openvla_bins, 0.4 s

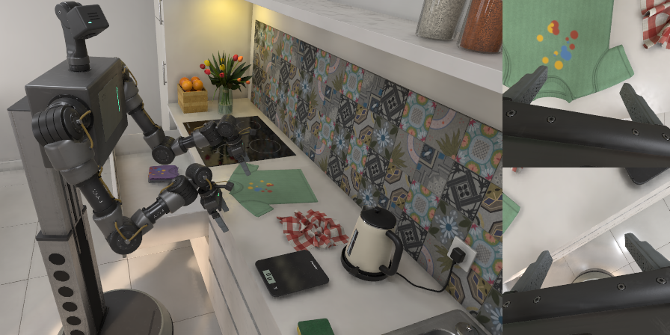R -97 188 1377, 40 78 47, 4 50 -86, 110. L -17 -8 1627, 39 79 48, 5 50 -87, 110. Base. Camera 1323, 6 -87 -50

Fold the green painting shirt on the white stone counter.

128 128 127 128 128 128 255 129 129 127 128 128 128 255 137 128 135
